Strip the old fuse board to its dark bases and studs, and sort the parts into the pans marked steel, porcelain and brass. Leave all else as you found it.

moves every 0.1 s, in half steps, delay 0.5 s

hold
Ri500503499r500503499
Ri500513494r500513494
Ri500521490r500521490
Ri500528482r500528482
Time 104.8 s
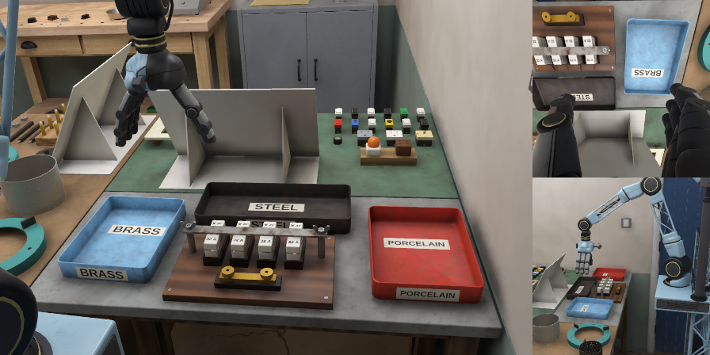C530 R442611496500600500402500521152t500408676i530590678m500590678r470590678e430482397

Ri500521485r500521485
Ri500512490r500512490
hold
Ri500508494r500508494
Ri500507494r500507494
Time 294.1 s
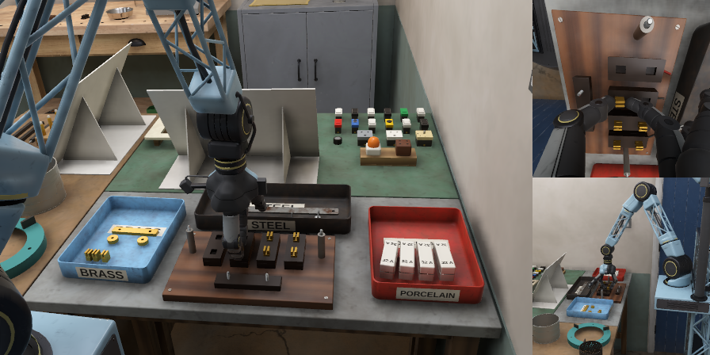C530 R477660462500600500515500599016t500476676i530624657m500516678r470622660e456493403

R498470500i500492506r500495503
R494458500i500492506r500496503
R476444502i500492505r500493504e469474465
R450438507i500492505r500493504
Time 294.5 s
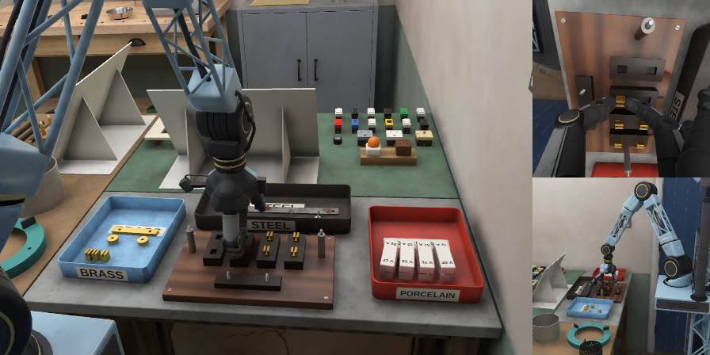C530 R477658462500600500515500599011t500480675i530620661m500514677r470616664e455492402

R414456514500502500500i500492505r500496502
R384478520i500492505r500495502
R372496521498504502500i500492504r500495503
R370498521
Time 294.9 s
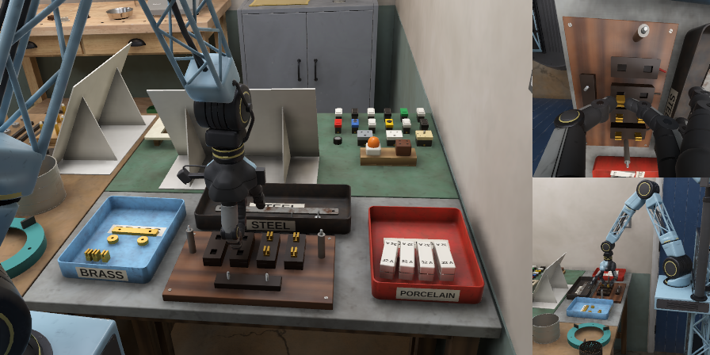C530 R476653462500600500515500599010t500481675i530612667m500514677r470610668e452490399

R370500521500504502500t500510497r500494503
R368500521i500497501r500497501
R368500521500502502500
R372504519500502502500r500498500
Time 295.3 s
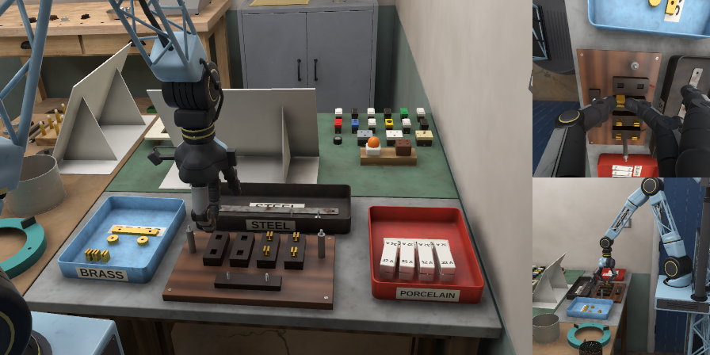C530 R457644465501600500516500599010t500481675i530602673m500514677r470603673e439484395

R382522518500504502500e471512541
R398542516e479520556
R436554509e489526560
R470550505e497522550
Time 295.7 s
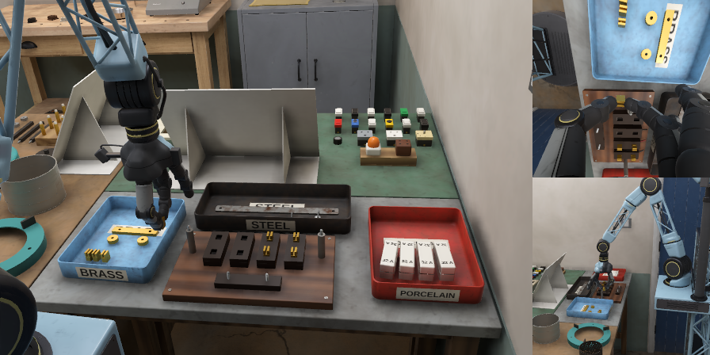C530 R431644469500600500518500598010t500481675i530596676m500514677r470597676e428483399

R494532500e503514528
Re504506510
hold
hold
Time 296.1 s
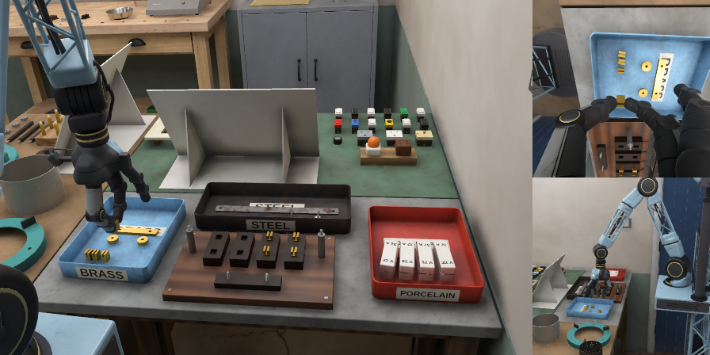C530 R410648472500600499520500598010t500481675i530595676m500515677r470595676e424485406

hold
hold
R500524500
R500548500
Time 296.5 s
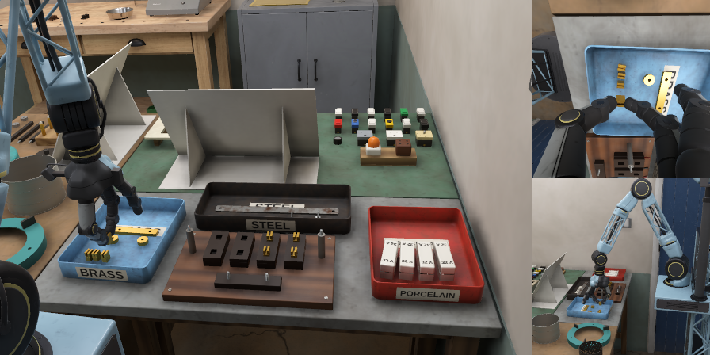C530 R406655473500600499520501598010t500481675i530595676m500515677r470595676e423488413

R498558500500502500500
R498546502
R500530500
R500518500
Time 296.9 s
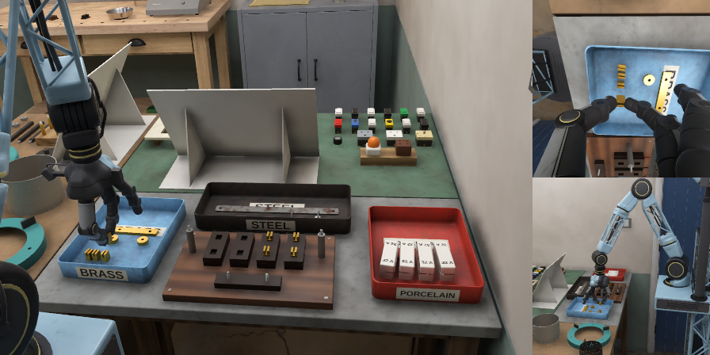C530 R407656473500600500520500598010t500481675i530595676m500515677r470595676e423488414

R500508500
hold
hold
R500498500t500508497m500487495
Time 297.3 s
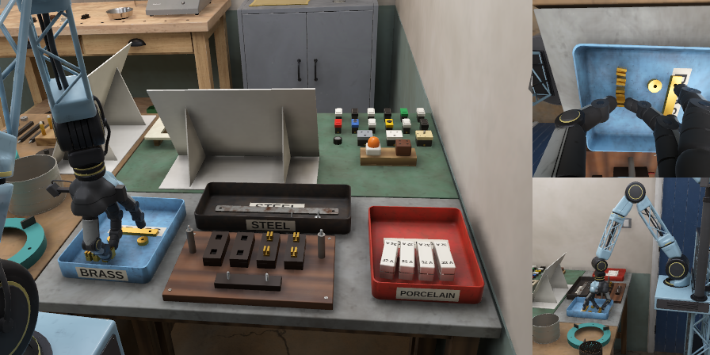C530 R406666473500600500521500598010t500481675i530595676m500515677r470595676e423494423

Rt500503499m500496498
R500498500t500499500m500501500
hold
Rt500499500
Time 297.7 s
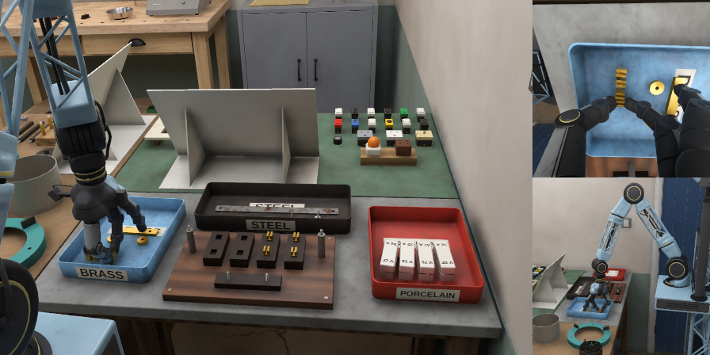C530 R406667473500600500521500598010t500481675i530595676m500514677r470595676e422494424

R500494500t500499500m500500499
R502468500t500497500i500502499m500503500r500502499
R510436500t500494500i500511494m500506500r500511495
R538408499i500517491m500507501r500517491e506454416
R570404499500498500500t500497500i500517490m500505501r500521488
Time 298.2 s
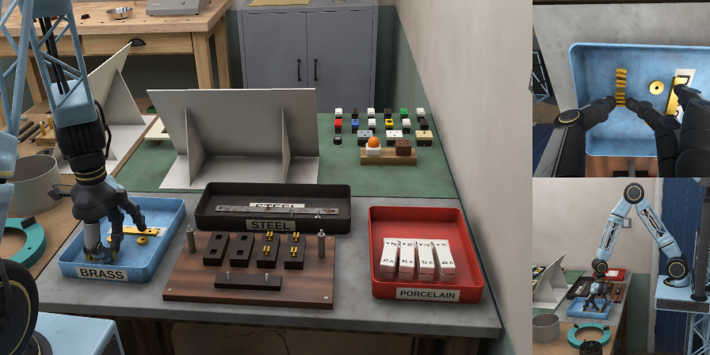C530 R406667473500600500521500598014t500479675i530595676m500517677r470595676e422494424

R604428500i500515490r500518488
R630462497498498500500i500513490r500513490
R644490499498496500500i500510492r500507494
R648498499i500507494r500505496
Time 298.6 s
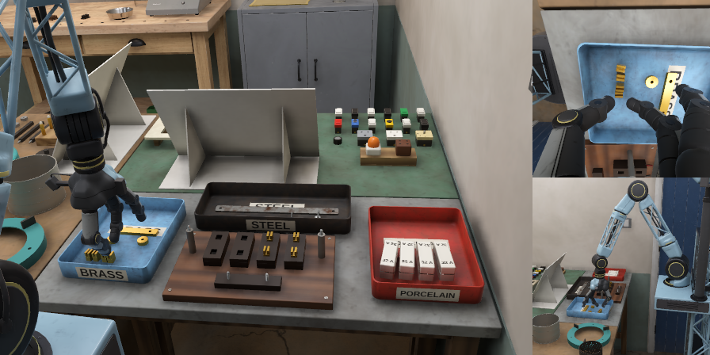C530 R408658473500600500521500598021t500476676i530600673m500520677r470600674e423490418

R648500497i500504497
R646500497498498498500
R644500499500496498500
R644502497500496498500
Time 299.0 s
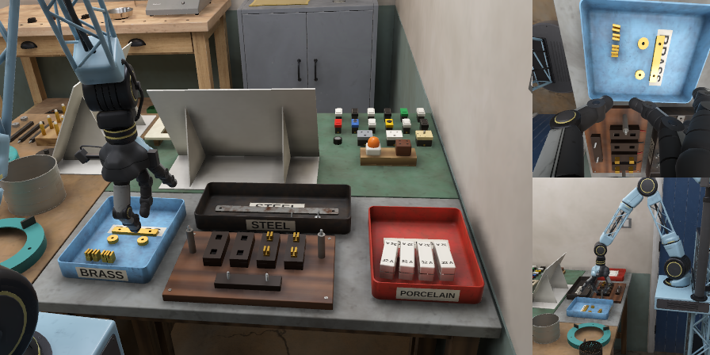C530 R433646473500600500519500598026t500474676i530621660m500524678r470620661e431484402

R644508497e574528497
R636520497500498498500e576534502
R602546498
R560566501
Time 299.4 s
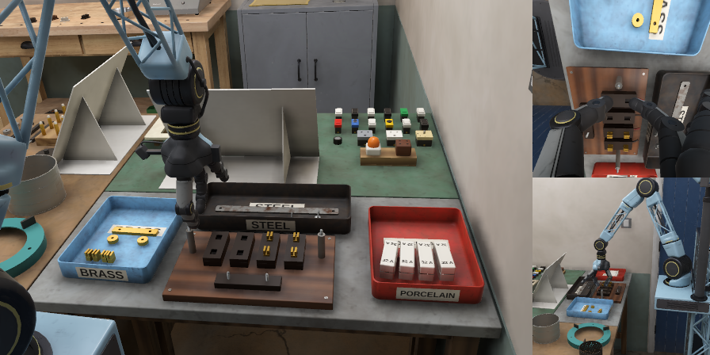C530 R463646473499600500517500599026t500474676i530625657m500524678r470625657e444487401

R524562502
R506540502
hold
R496504498
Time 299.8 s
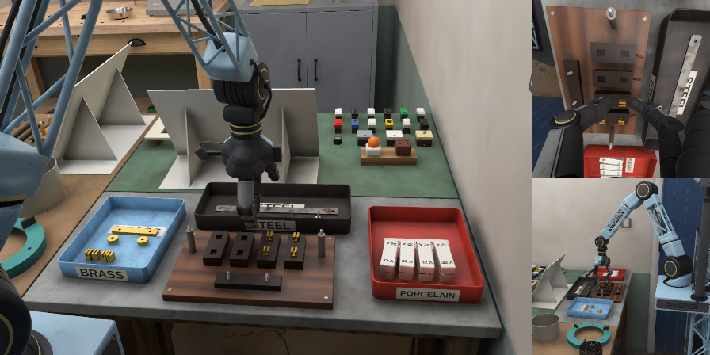C530 R489650472499600500515500599026t500474676i530625657m500524678r470625657e459494402

hold
R500500500
hold
hold
